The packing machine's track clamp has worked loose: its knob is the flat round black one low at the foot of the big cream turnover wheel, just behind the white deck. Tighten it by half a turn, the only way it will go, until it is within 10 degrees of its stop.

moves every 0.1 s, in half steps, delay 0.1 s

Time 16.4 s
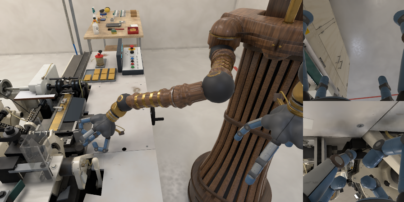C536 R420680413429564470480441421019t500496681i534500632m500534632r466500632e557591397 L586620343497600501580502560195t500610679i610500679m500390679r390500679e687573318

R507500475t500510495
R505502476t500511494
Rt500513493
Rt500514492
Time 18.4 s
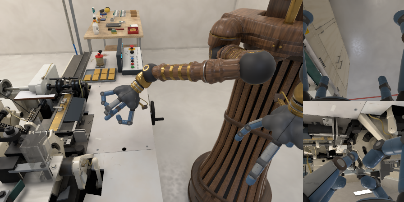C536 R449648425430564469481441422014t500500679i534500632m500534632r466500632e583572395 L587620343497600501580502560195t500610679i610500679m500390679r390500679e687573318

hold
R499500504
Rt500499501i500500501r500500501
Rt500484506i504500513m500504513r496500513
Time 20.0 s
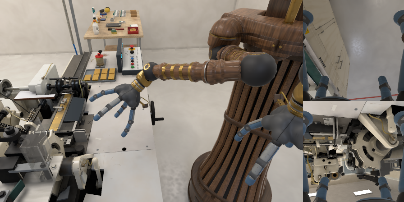C536 R450648426430564469481441422195t500389678i610500679m500610679r390500679e584573395 L586620343497600501580502560195t500610679i610500679m500390679r390500679e687573318

hold
hold
hold
hold
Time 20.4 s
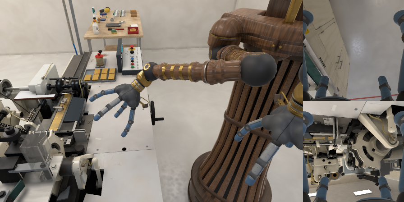C536 R450648426430564469481441422195t500391678i610500679m500610679r390500679e584573395 L586620343497600501580502560195t500610679i610500679m500390679r390500679e687573318

hold
hold
hold
hold
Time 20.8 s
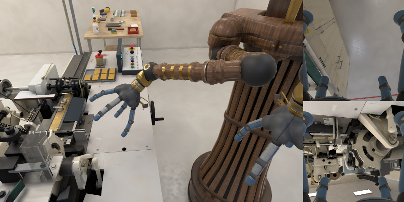C536 R450648426430564469481441422195t500391678i610500679m500610679r390500679e584573395 L586620343497600501580502560195t500610679i610500679m500390679r390500679e687573318

done
